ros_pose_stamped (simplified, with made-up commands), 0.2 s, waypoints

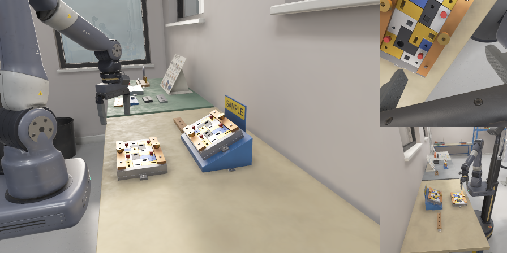R 274 232 181, 0 1 -100, -68 -74 -1, 110. Base. Camera 293 -756 457, 23 92 -32, 97 -25 -3
pose: {position: {x: 0.2741, y: 0.2316, z: 0.1810}, orientation: {x: -0.932, y: 0.363, z: 0.002, w: 0.004}}
gripper: {position: 0.1100}
base: {forward: 0.0000, left: 0.0000, turn_left: 0.000}

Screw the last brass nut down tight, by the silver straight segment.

finished: true
